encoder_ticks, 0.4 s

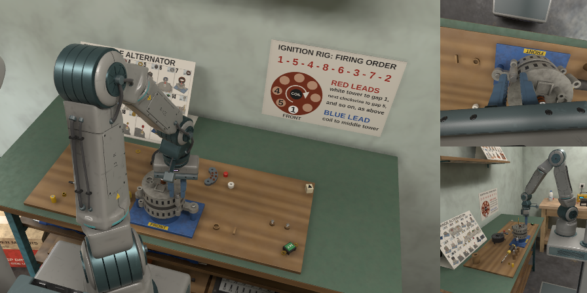R joints -37 11 -45 138 14 34 149, 375 -24 165, 0 0 -100, -23 97 0, 19. Torso joints 589. Base. Camera -416 -314 1087, 73 17 -67, 26 -96 4
1622,2177,1539,3622,2204,2439,3739,19,589,0,0,2048

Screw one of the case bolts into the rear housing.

1655,2171,1574,3623,2188,2435,3587,19,589,0,0,2048
